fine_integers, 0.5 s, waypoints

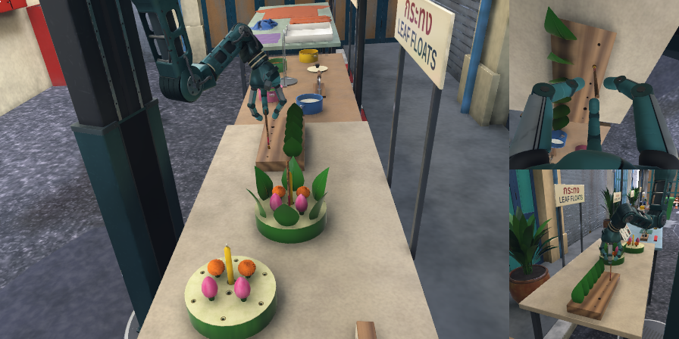R 199 295 158, 0 0 -100, -100 -1 0, 35, tips 0 -26 152, 23 13 153, -23 13 152. Base. Camera 690 -760 629, -40 77 -50, 90 42 -8
19859,29509,15831,22268,-22140,-30,3540,0,-2592,15236,2257,1303,15257,-2253,1301,15233,0,0,0

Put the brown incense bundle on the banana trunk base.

19887,29526,12221,22285,-22161,-64,3563,0,-2603,15236,2236,1260,15251,-2232,1258,15227,3,-1,-1
